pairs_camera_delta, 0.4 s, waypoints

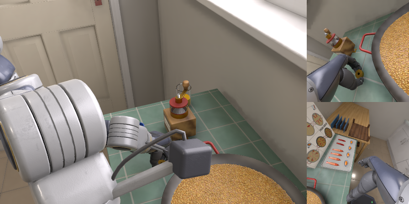R 4 232 284, 33 64 70, 2 73 -68, 96, tips 15 -12 123, 21 106 124, 4 106 125, -13 107 122, -28 104 102. L 23 179 803, 8 80 59, -53 54 -66, 22, tips 15 -29 124, 24 -66 125, 6 -65 125, -10 -40 60, -21 -39 55. Base. Camera 633, -8 -81 -58

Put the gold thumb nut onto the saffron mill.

R: position x=+0 y=+0 z=+0 rotation rx=+0.0 ry=+0.0 rz=+0.0 | L: position x=-1 y=-6 z=-4 grip=-15 thumb thumb_x=+1 thumb_y=-11 thumb_z=-3 index index_x=-1 index_y=+6 index_z=-2 middle middle_x=+0 middle_y=+6 middle_z=-2 ring ring_x=+0 ring_y=+0 ring_z=-2 little little_x=+0 little_y=-1 little_z=-3 | base forward=+0 left=+0 turn_left=+0.0
